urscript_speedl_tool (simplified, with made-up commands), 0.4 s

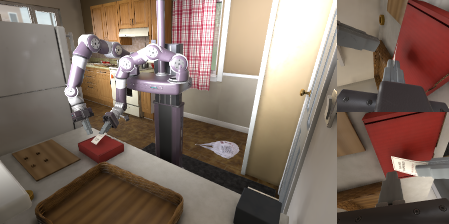R -412 436 842, 34 91 -24, 60 -1 80, 0. L -362 462 886, -27 40 -87, 25 91 34, 0. Base. Camera 566, 0 36 93, 100 -1 0

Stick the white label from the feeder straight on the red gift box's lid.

right: speedl(in_tool([-0.008, 0.011, 0.035, 0.00, 0.00, 0.00]), a=5)
right: rq_move(255)
left: speedl(in_tool([0.010, 0.052, 0.020, 0.00, 0.00, 0.00]), a=5)
left: rq_move(247)
set_base([0.000, 0.000, 0.000])
